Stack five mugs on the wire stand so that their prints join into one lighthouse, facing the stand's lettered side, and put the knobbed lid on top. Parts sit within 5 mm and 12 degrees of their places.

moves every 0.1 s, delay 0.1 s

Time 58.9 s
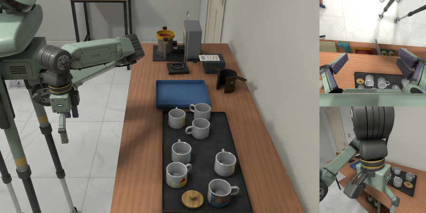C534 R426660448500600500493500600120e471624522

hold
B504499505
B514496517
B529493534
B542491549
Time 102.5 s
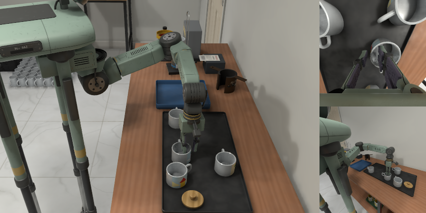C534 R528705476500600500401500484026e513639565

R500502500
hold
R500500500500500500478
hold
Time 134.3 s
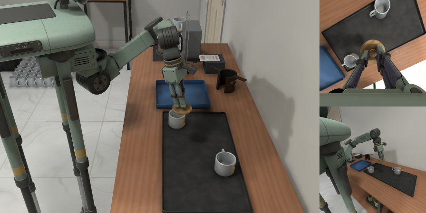C534 R519662501523597489456500410020e494631594

R495487556501490501500
R495487557501490501500e458502537
R494487557501489500500e451497534
R494486558500489500500e449498531
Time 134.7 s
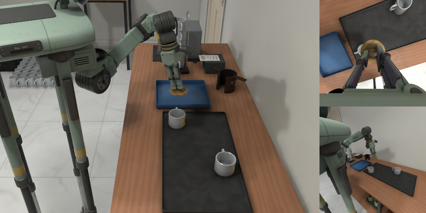C534 R517656525524597493470500405020e476632609

R494486556500490501500e449497526
R495486556501489501500e444491521
R495486557501489500500e447495517
R494486557501489500500e448496513
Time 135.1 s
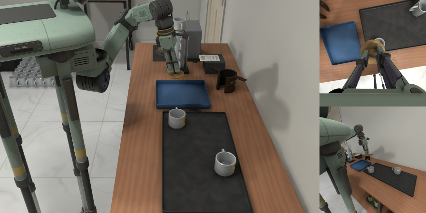C534 R515651546524597496483500401020e460631617

R495487556500490500500e451495508
R495487555500490500500e456496505
R495486556500489500500e456492501
R494486556501489500500e462493499
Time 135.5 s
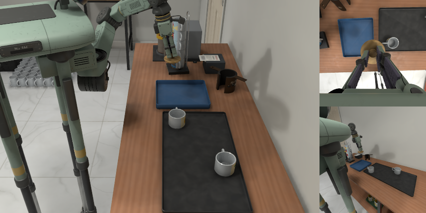C534 R512646569524597499498499400020e439629621

R494486556501490500500
R495487556501490500500e473496497
R495487557501489500500e473489493
R495485556501489500500e479489493
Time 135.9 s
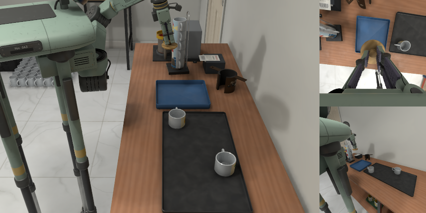C534 R510639596524597503515499401020e422626620

R495486555501490500500
R496487555501490500500
R495487556501489500500
R495486555501489500500
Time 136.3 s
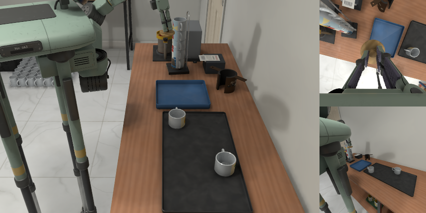C534 R508633620523597507530500405020e419624619

R498486555501490500500
R502487556501490500500
R508489557501489500500
R514490554501489500500
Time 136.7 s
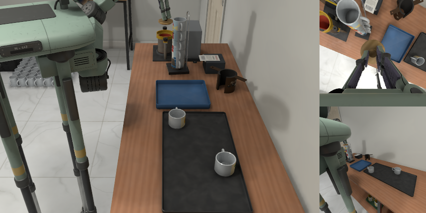C534 R508628643522597510544499410020e424621618

R524492549501491500500
R533495544501492500500
R539501537502494500500
R538507528
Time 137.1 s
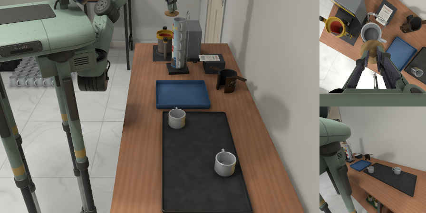C534 R517625661520597511553499416020e439618616

R529511518502499499500
R518513509
R508509503
R503504501
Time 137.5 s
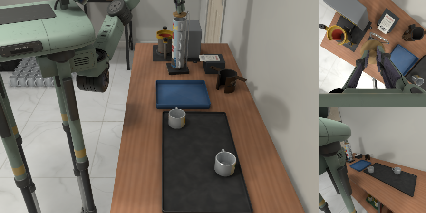C534 R527630668520597513555500416020e454619613

hold
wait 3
R501500499
hold
hold
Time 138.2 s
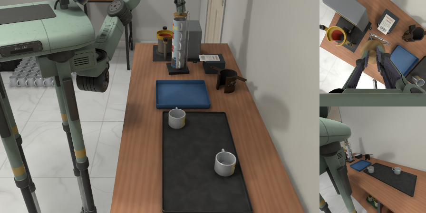C534 R527630667521597513555500416020e454619613

hold
R499504500
R498509499
R498511500
R499510500
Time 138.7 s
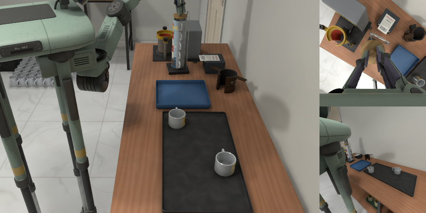C534 R527633667520597514555500416020e451621615

R500507500
R501505500
R500503500
hold
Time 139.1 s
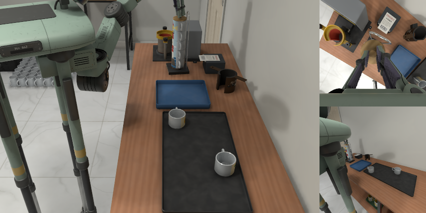C534 R527635667521597513555500416020e449622616

hold
hold
hold
R500500500500500500522
hold
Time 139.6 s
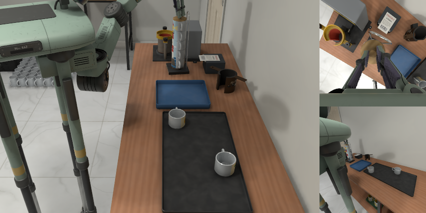C534 R527636667520597513555500416020e449622616

hold
hold
hold
hold
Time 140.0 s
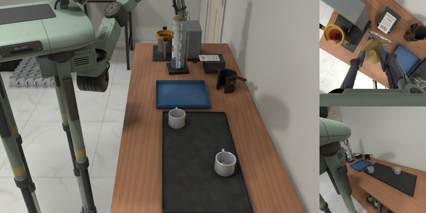C534 R527636667521597513555500416042e449622616

R500499500
R500495500
R500488500
R500481500
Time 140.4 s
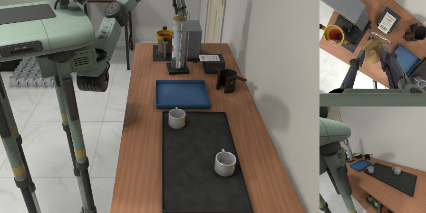C534 R527633667520597513555500416042e451621615

R499478498
R492480489
R483484478
R475491471
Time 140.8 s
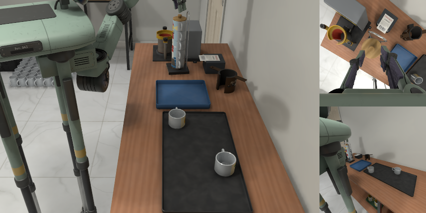C534 R525626664521597513555500416042e453617613

R472496468
R476500471
R480500475e473506505
R486500483e484504503
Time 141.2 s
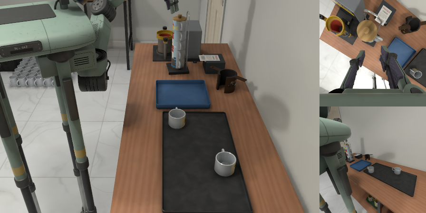C534 R513624651521597514555501416042e432618616

R492501490
R496501495
hold
R500500499
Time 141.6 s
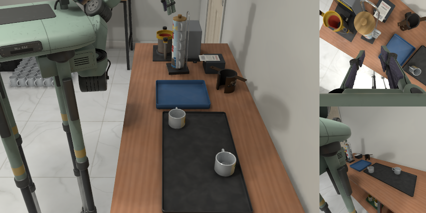C534 R511624648521597514555500416042e429618616

hold
hold
hold
hold
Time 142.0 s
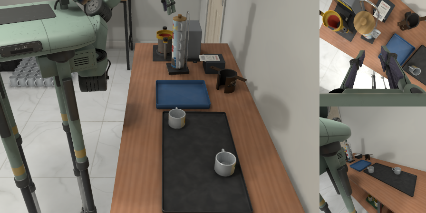C534 R511624648521597513555500416042e429618616

hold
hold
hold
hold
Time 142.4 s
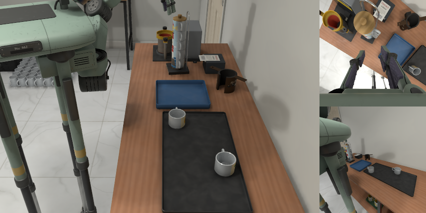C534 R511624648521597513555500416042e429618616

done
